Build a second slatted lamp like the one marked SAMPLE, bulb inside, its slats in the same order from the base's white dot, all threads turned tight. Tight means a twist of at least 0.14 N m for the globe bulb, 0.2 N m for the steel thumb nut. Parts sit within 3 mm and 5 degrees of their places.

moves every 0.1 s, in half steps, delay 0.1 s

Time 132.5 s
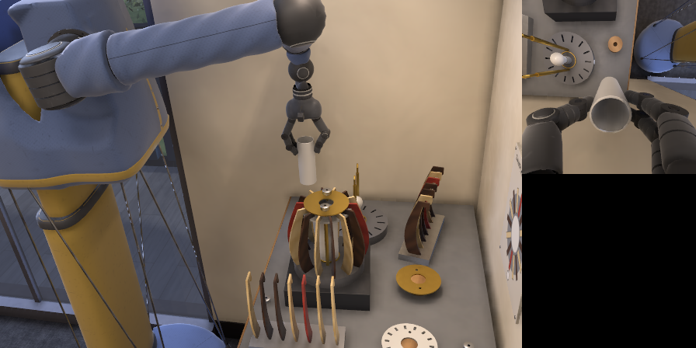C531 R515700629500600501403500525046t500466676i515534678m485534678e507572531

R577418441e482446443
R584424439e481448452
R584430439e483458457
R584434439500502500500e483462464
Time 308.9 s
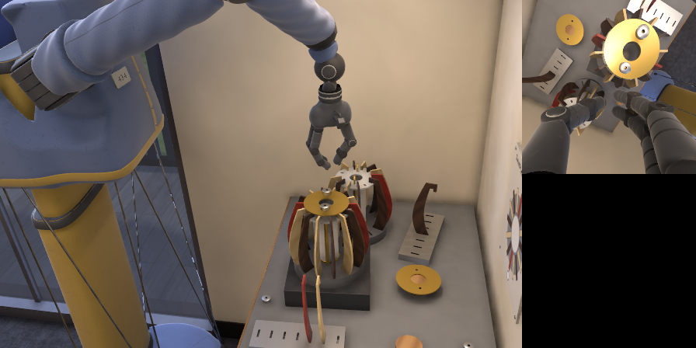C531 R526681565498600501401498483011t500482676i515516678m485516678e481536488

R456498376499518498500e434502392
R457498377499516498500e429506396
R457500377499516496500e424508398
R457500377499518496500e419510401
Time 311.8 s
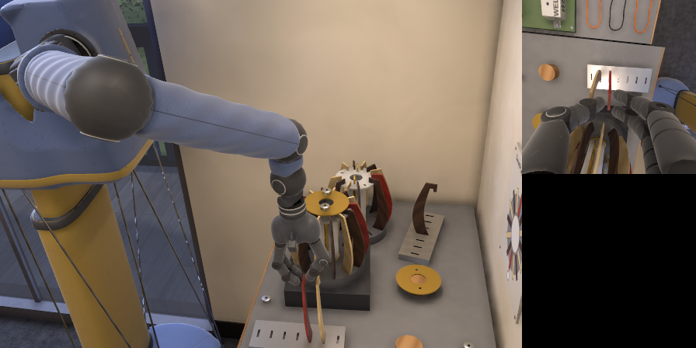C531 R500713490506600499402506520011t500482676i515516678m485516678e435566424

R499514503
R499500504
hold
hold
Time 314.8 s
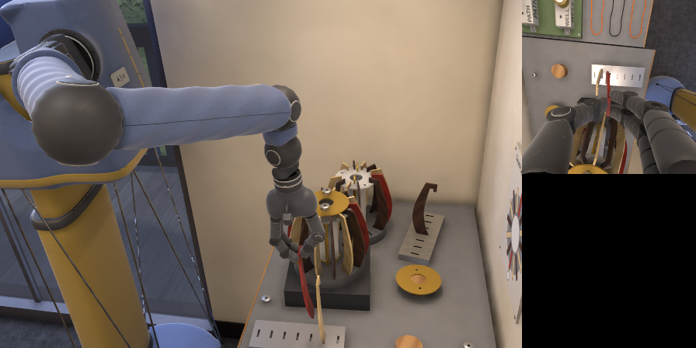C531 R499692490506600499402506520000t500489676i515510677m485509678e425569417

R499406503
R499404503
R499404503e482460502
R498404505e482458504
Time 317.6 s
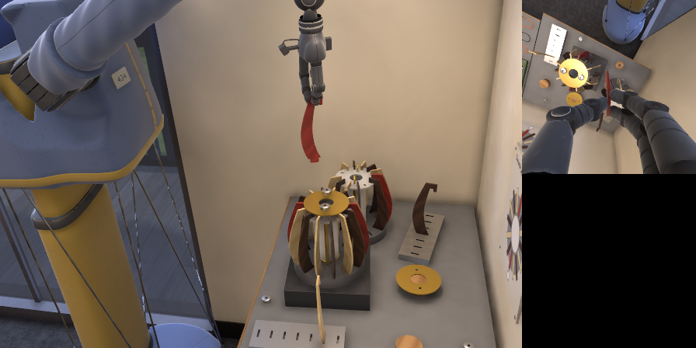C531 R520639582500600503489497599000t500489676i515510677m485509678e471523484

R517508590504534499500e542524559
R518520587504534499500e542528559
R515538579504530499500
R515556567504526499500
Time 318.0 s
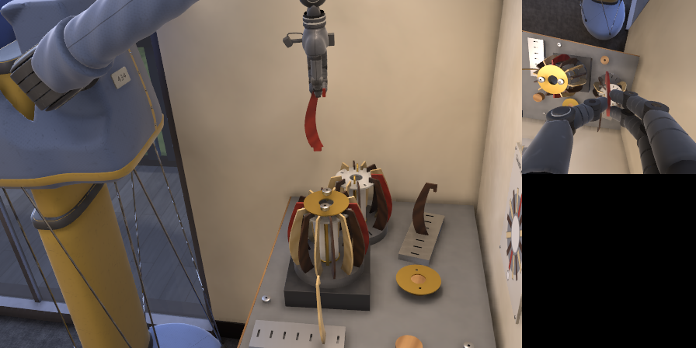C531 R524642600501600505514495599000t500489676i515510677m485509678e480526498

R512572547502518499500
R509582526501510497500e533556522
R504588511e527554512
R503588503e526560501
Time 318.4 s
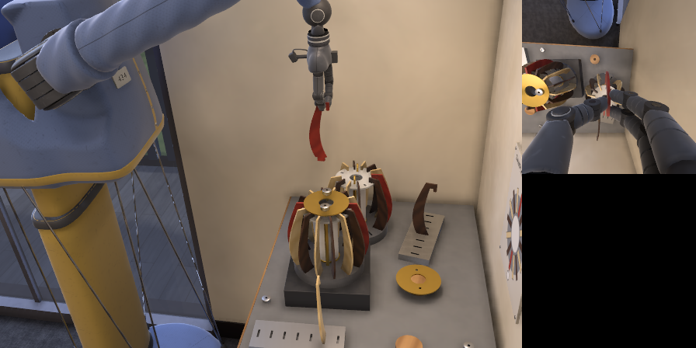C531 R527658609502600505526495596000t500489676i515510677m485509678e488537507

R504588499e525564500
R506588500e524564502
R506582500e521558505
R506576500e517550507
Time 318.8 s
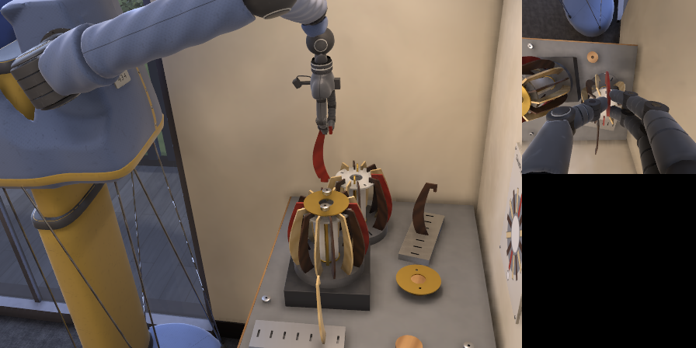C531 R528678609502600505526494596000t500489676i515510677m485509678e494549508

R508570499e517560500
R509568497e517572494
R511568496e515568495
R512568498e513554506
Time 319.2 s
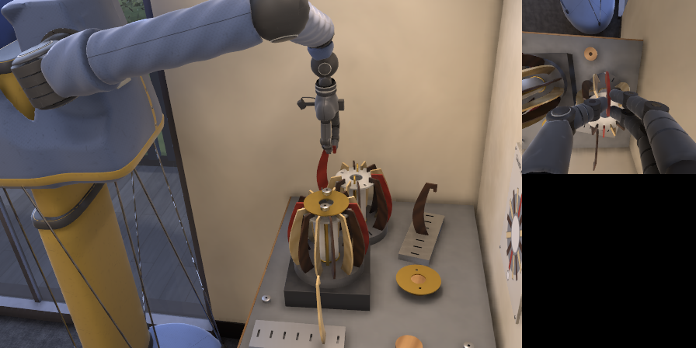C531 R530694608502600506526494596000t500489676i515510677m485509678e497561509

R511558500
R506548500
R503538501
R499534503
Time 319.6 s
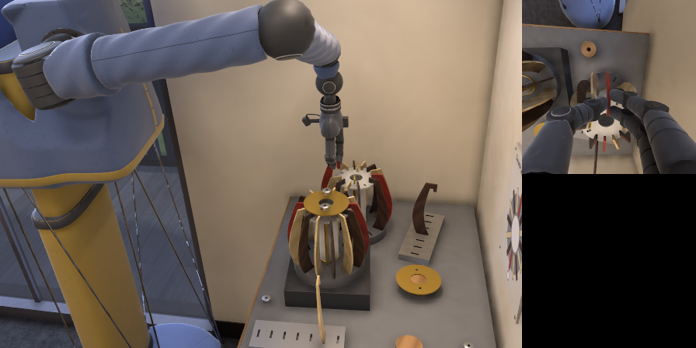C531 R533706607502600506526494596000t500489676i515510677m485509678e500571510

R499520503
hold
hold
hold
R497498503
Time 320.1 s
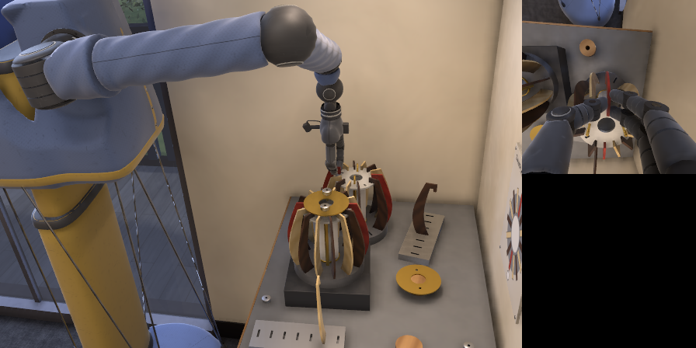C531 R533710607502600506526494596000t500489676i515510677m485509678e500575510

R498500505
R498504507
R498508507
R497508503
R498506501
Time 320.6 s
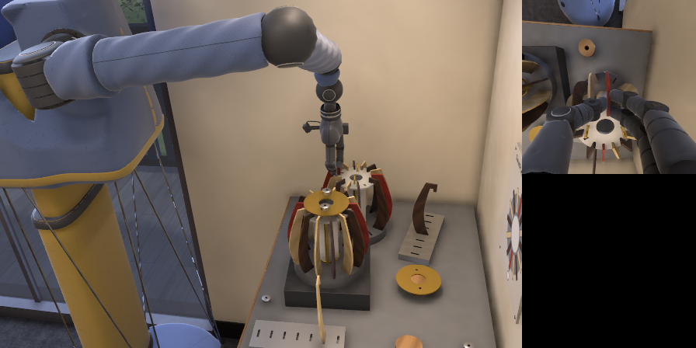C531 R533711608502600506525494596000t500489676i515510677m485509678e501576511

R498504501
R498502501
R499502503
R499502503
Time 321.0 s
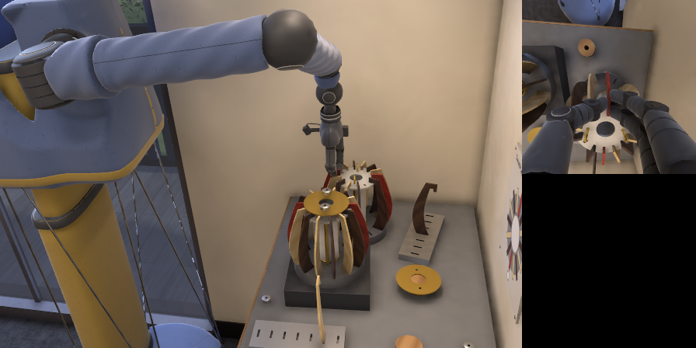C531 R533713608502600506526494596000t500489676i515510677m485509678e501577511

hold
hold
Rt500522489i500482492m500480490
Rt500509497i500493498m500492497
Rt500499500i500501500m500501500
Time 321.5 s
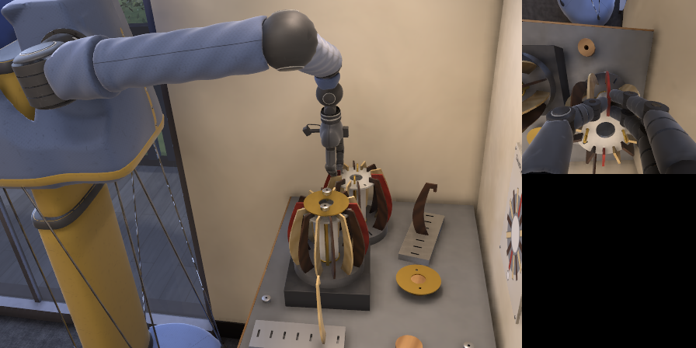C531 R533713608502600506526494596000t500488676i515510677m485509678e501577511

Rt500498500i500502500m500502500
Rt500497499i500503499m500503499
Rt500497499i500503499m500503499
hold
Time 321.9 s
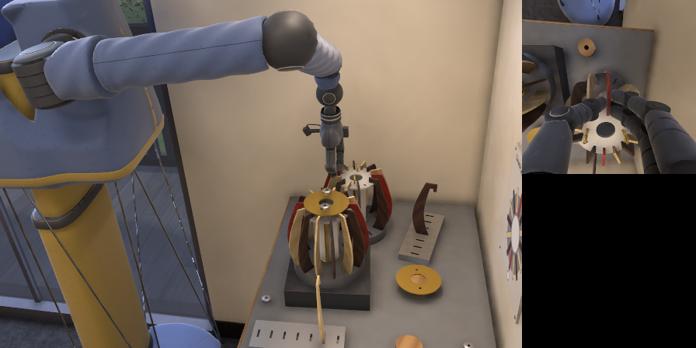C531 R533713608502600506526494596004t500486676i515512678m485512678e501577511

Ri500502500
hold
hold
R499494503
R499486503e499488504
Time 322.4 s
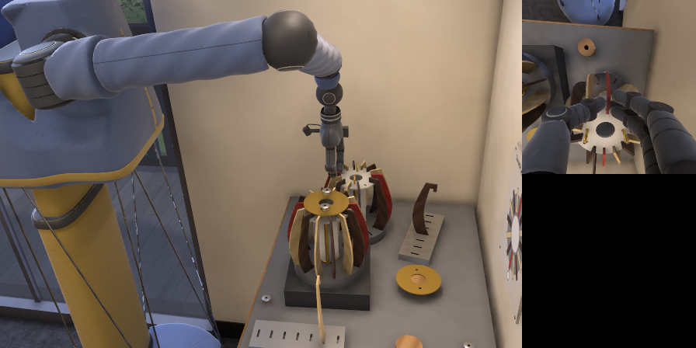C531 R533713608502600506526494596008t500484675i515515677m485514677e501577511

R499478503m500502500e499486503
R499468503t500499501i500501501m500502501e497484499
R506460498500502500500i500502501e495480493
R538462487498504501500e497482497
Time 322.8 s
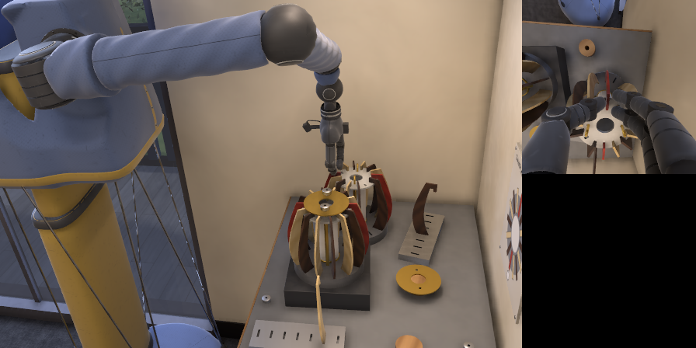C531 R533709608503600506526494596009t500483676i515515677m485515677e500574511

R572472475496506501500e500490506
R596484466494508502500e503494520
R606492463494510502500e506500530
R608494462494510502500
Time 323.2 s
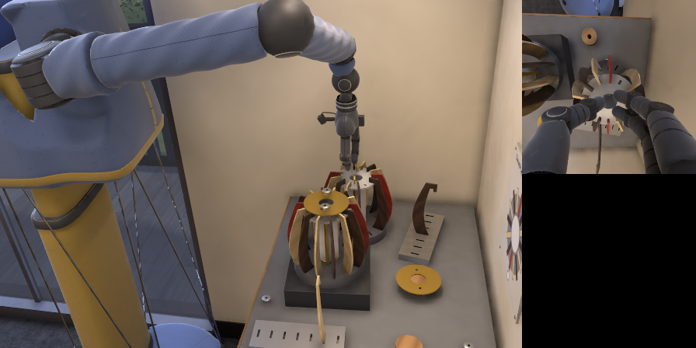C531 R547703602502600504530496595011t500482676i515516678m485516678e500570512

R609494460494510502500
R604498459494510500500
R607498460494510500500e512524559
R608498462494510500500e513524580
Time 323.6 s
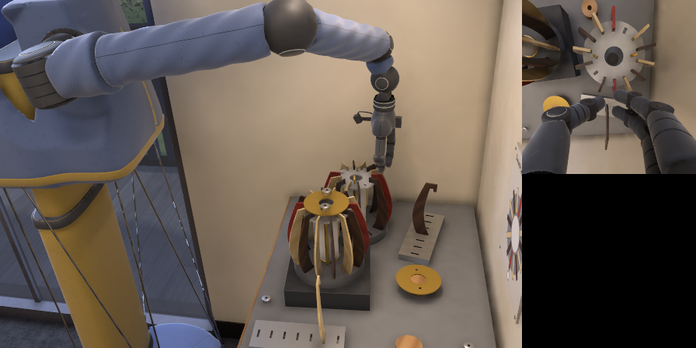C531 R571703593499600500537500593011t500482676i515516678m485516678e502573520

R608500462494510500500
R598506465493510498500
R582514469493508498500
R550524480
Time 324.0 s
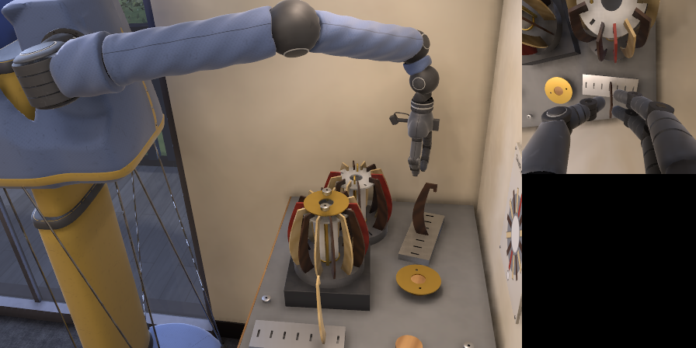C531 R594704584497600497544504590011t500482676i515516678m485516678e504579537

R518530496
R500520500
hold
hold
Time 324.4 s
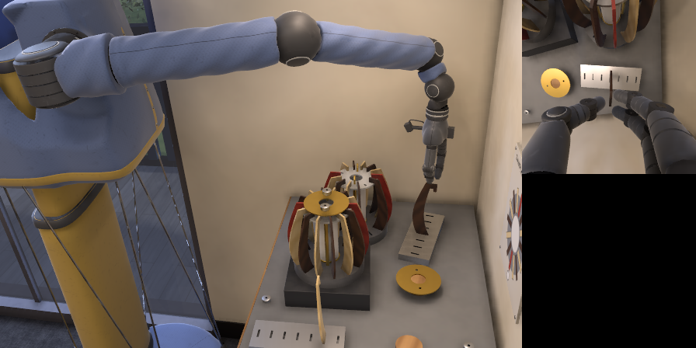C531 R601709582497600495545506589011t500482676i515516678m485516678e505587546

hold
hold
hold
R495498504
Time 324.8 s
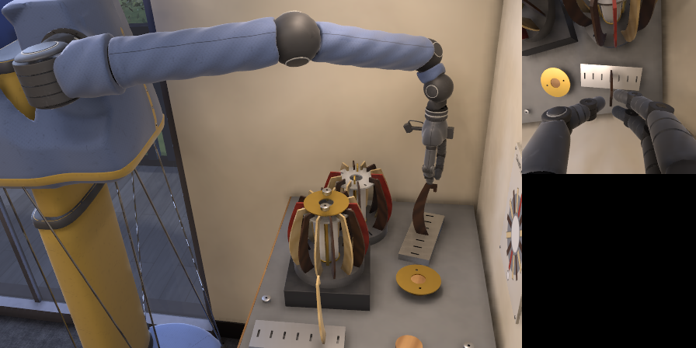C531 R601709582498600495545506589011t500482676i515516678m485516678e505587546

R494498502
hold
hold
hold
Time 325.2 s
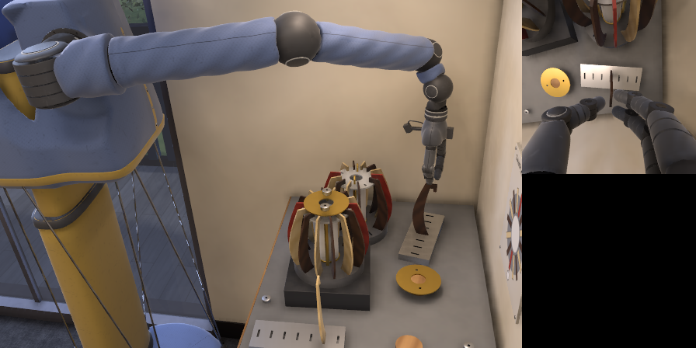C531 R601710582498600494545506589011t500482676i515516678m485516678e505587545

R493502505495500491500
R491506505489500481500
R489506506487500475500
R491506505486498473500e498484477
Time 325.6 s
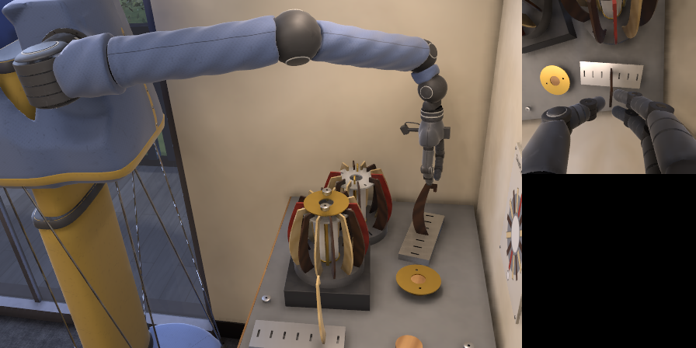C531 R600710582504599491545506589011t500482676i515516678m485516678e505584541

R492512507486498473500e499488490
R494520506488498477500
R494526506493498486500
R497524503
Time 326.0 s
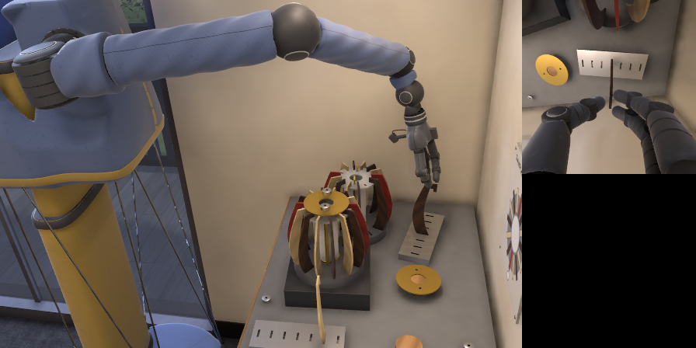C531 R600714583523596481546506589011t500482676i515516678m485516678e505581537

R498514501
hold
hold
hold
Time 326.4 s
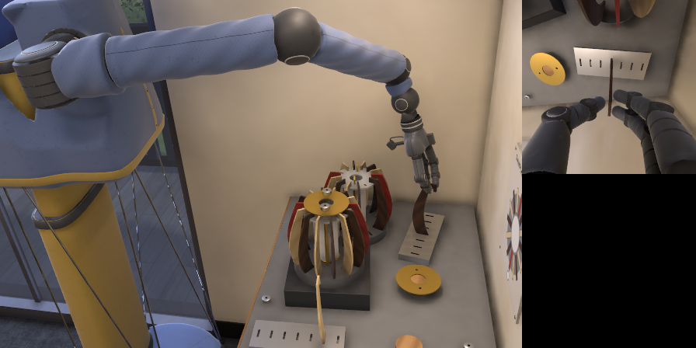C531 R599718583525595481545506589011t500482676i515516678m485516678e505583537

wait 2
R499496503
hold
R499496503
hold
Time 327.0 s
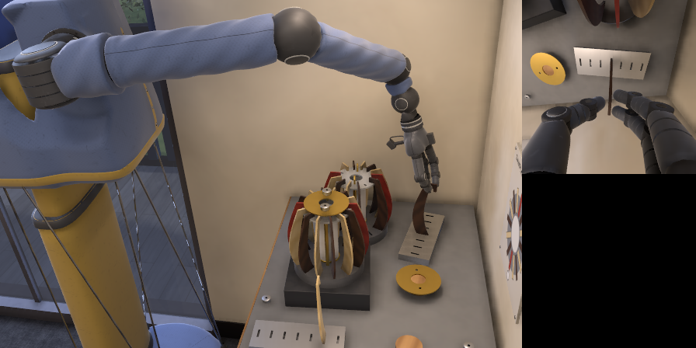C531 R600717583525595481545506589011t500482676i515516678m485516678e505583537

hold
Rt500504500i500496500m500495500
Rt500505500i500495500
Ri500495500m500494500
Rt500505500i500495500m500494500
Rt500499500i500495500m500499500
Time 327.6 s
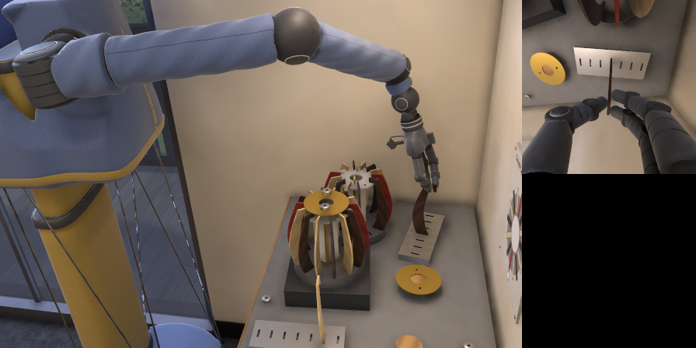C531 R600717583525595481545506589003t500486677i515512678m485512679e505583537

Rt500505498i500496498m500495498
Rt500517492i500488494m500487494
Rt500527485i500481490m500479489
R499494503t500529483i500479489m500477488
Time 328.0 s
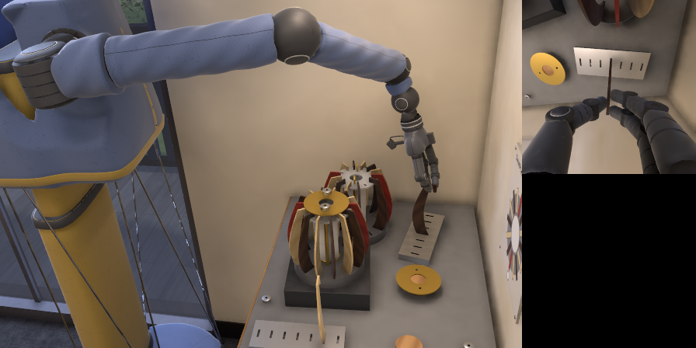C531 R600717583525595481545506589000t500487676i515510678m485510678e505583537

R499480503i500478489m500477488
R499466503t500528484
R497462503
R497468503
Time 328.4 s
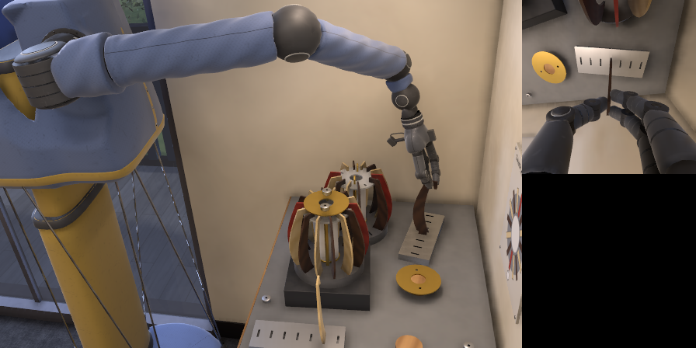C531 R600714583525595481545506589000t500489676i515510677m485509678e504580536

R499480503
hold
R497498503
hold
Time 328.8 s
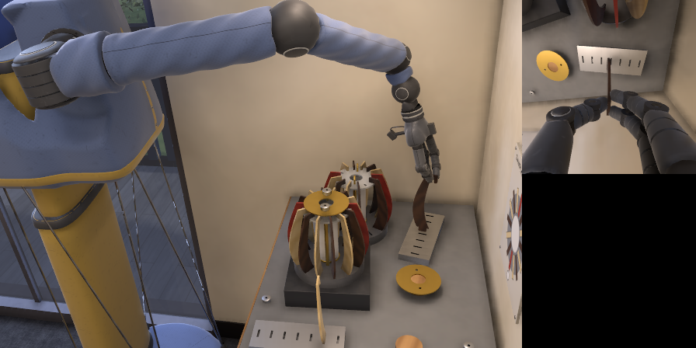C531 R600710583525595481545506589000t500489676i515510678m485509678e504578536

hold
hold
R499472503
R499444503e496472501
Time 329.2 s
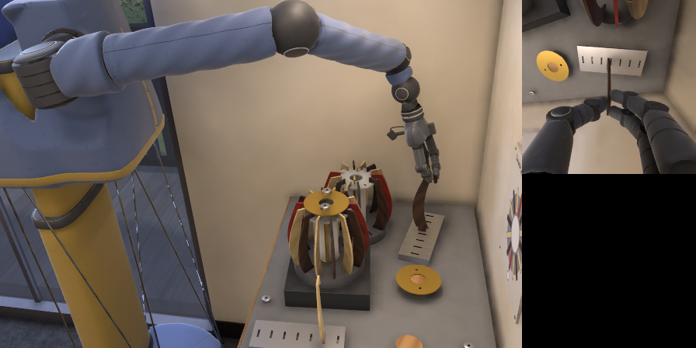C531 R600709583525595481545506589000t500489676i515510678m485509678e504578535

R497410503e492446501
R494388502e489436500
R495370504e485428499
R487368507500502500500e483426500
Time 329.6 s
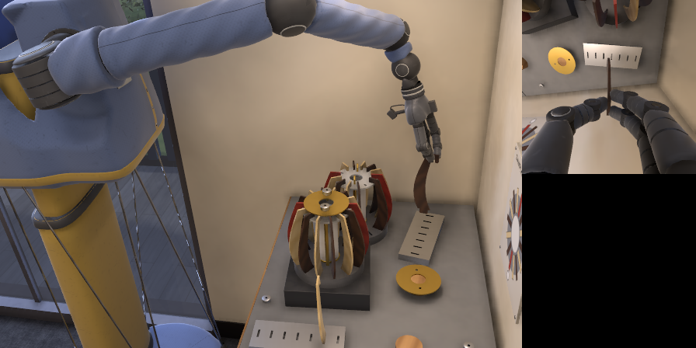C531 R600689583526595481545506589000t500489676i515510678m485509678e502566534

R468374518500504500500
R446390532502506499500
R419420546502508499500
R397448556503510501500e481452494
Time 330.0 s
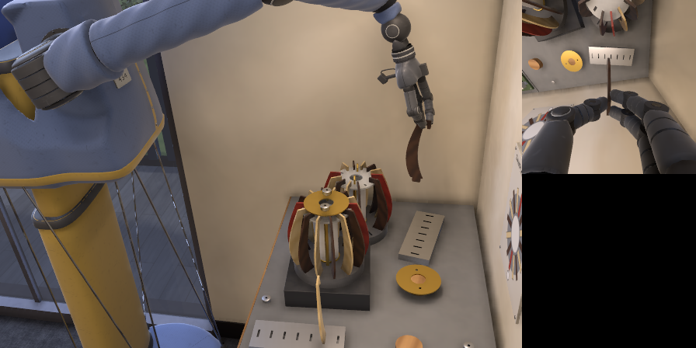C531 R591665587527595481548504588000t500489676i515510678m485509678e497549530

R385474564504510501500e479444512
R381488565504510499500e482454515
R381496565504512499500e490474514
R382498567504512501500e485462529
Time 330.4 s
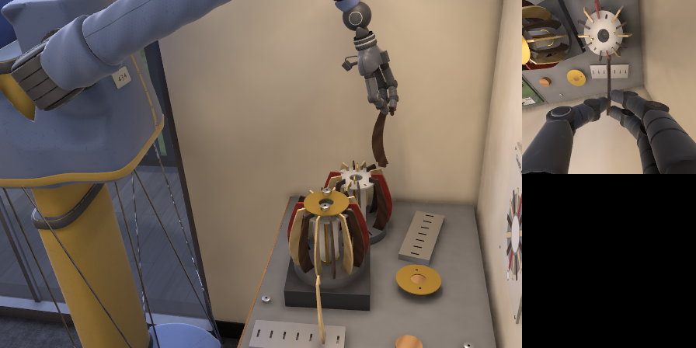C531 R567659600527594482554500584000t500489676i515510678m485509678e492536530

R381500565504510501500e483460536
R379504566504510499500e492480532
R383522560504512499500e504504530
R398546553504510501500e515524535
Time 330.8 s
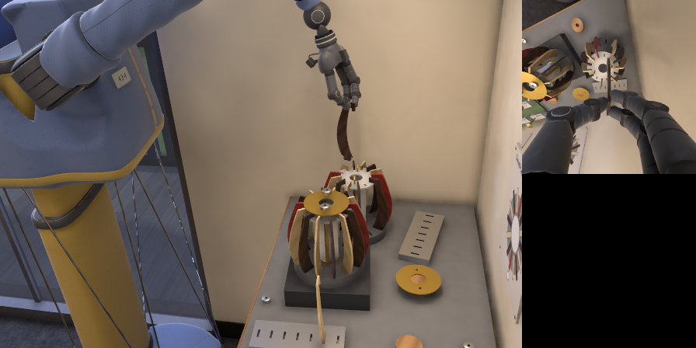C531 R542660613528594483561496579000t500489676i515510678m485509678e489528536

R437580533503506501500e525552529
R479604512e533572520
R501600497501502502500e531572510
R506582494e527564499
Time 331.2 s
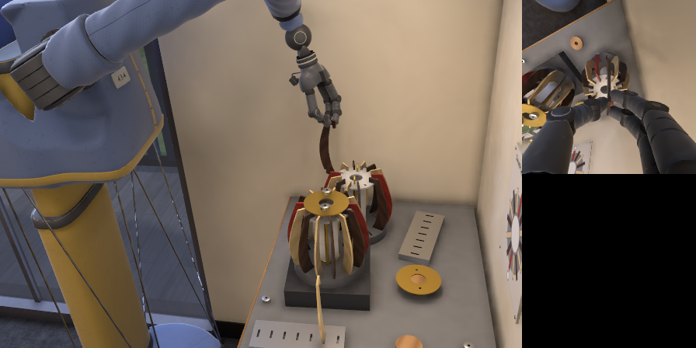C531 R532678618527595483564495577000t500489676i515510678m485509678e493537542

R506572494e528572488
R507568491
R507568491
R508564493
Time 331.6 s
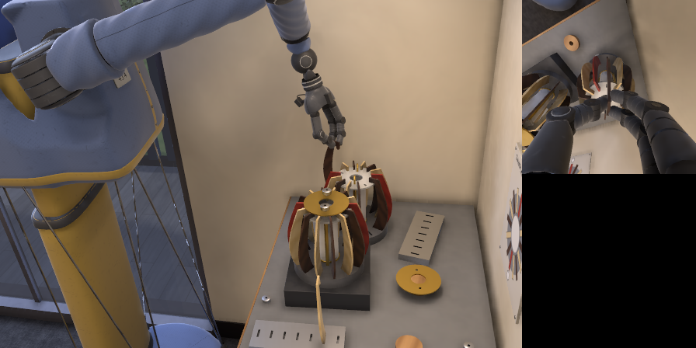C531 R534694616527595483565495576000t500489676i515510678m485509678e499551542

R507556495
R503548497e509536501
R501540497e506526504
R500532500e506526504
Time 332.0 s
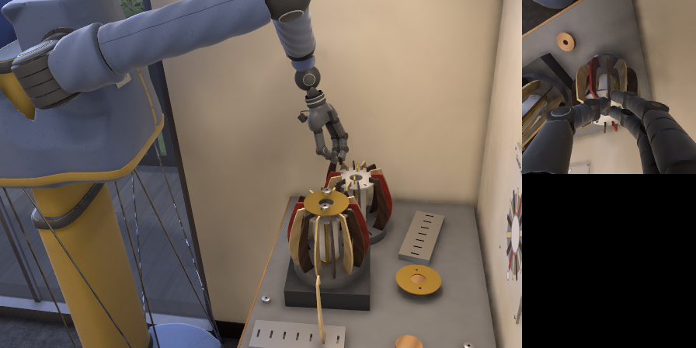C531 R536707615527595483564495576000t500489676i515510678m485509678e501561542

R499516503
hold
hold
hold
R496500501
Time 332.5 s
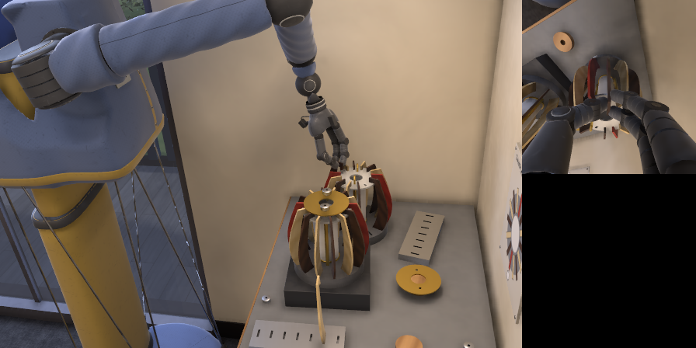C531 R536710615527595483564495576000t500489676i515510678m485509678e502563543

R497504503
R499508503
R499508503
R499508503
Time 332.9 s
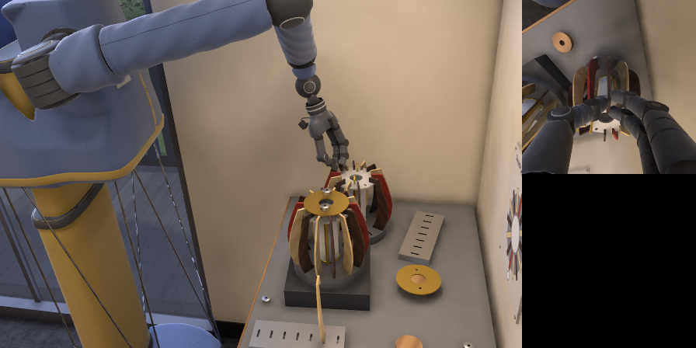C531 R536712615527595483564495576000t500489676i515510678m485509678e502565543

R498506501
hold
R496502501
R496502501
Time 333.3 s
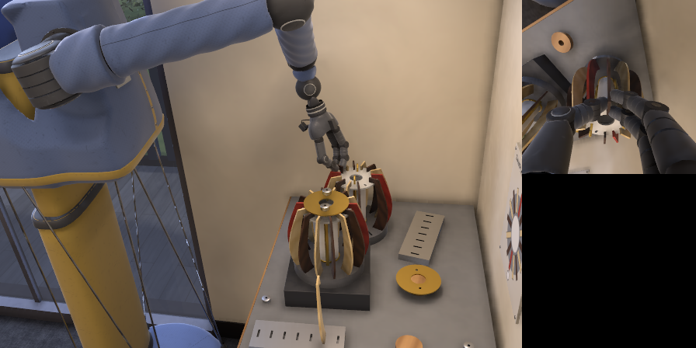C531 R536713615527595483564495576000t500489676i515510678m485509678e502566544

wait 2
Rt500519490i500484492m500483492
Rt500506498i500495498m500495498
Rt500499500i500501500m500501500
Rt500498500i500502500m500502500
Rt500497500i500503500m500503500
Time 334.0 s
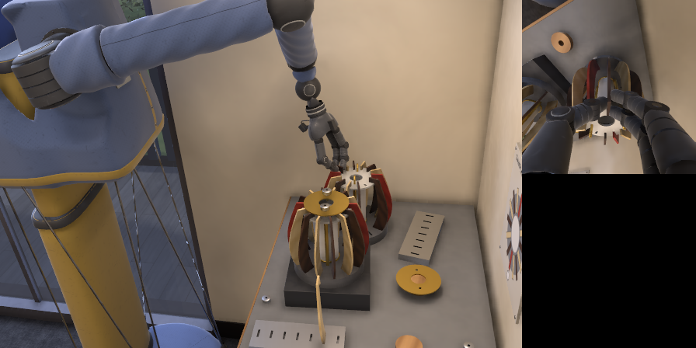C531 R536713615527595483564495576001t500487676i515511678m485511678e503566544

Rt500497500i500503500m500503500
hold
Rt500500499m500502500
hold
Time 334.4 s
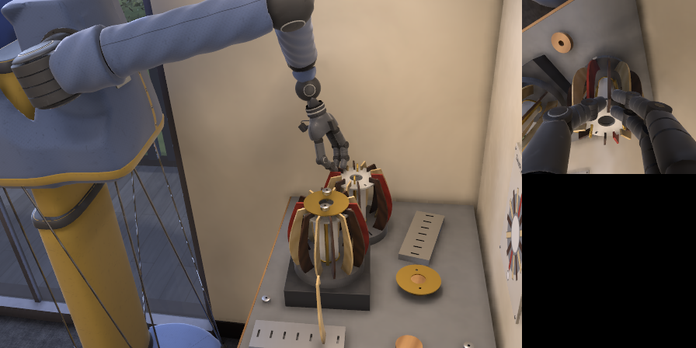C531 R535713615527595483564495576007t500484676i515514678m485513678e503566544

Rm500502500
hold
R499496503
R499492503
R499486503
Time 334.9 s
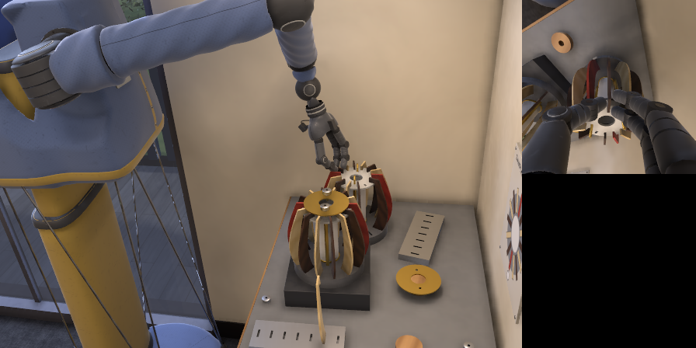C531 R536713615527595483564495576007t500485675i515515678m485514678e503566544

R498476501t500499501i500501500m500502500
R498460501t500498501
R498442501t500498501i500502500e490460491
R496414501e485440486
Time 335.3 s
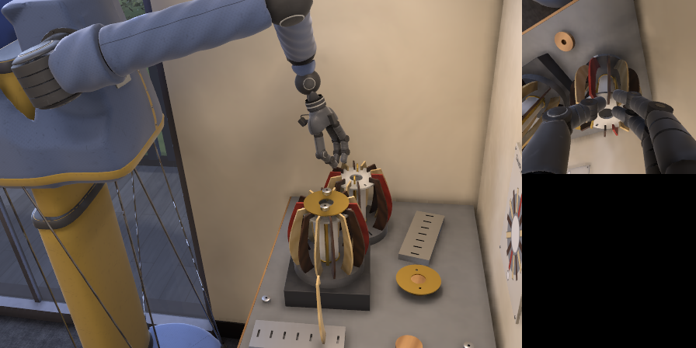C531 R536707615527595483564495576010t500484676i515515678m485516678e502563542

R494394494500494500500i500501500e480428467
R489394462501480504500t500499500e472420427
R482412426500466506500
R479442397501454508500
